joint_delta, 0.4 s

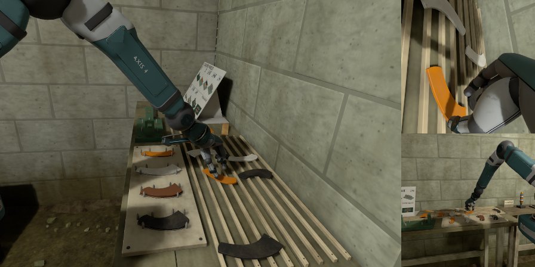R joints 69 40 100 -6 -34, 287 -600 43, -24 -32 -92, 74 -67 4, 23, tips 16 20 124, 15 74 125, 6 43 74. Torso joints 566. Base. Camera -333 -396 425, 90 -20 -38, -19 -98 5

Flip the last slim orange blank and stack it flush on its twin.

R498527460566624501t500500500i500500500m500500500 B500500500
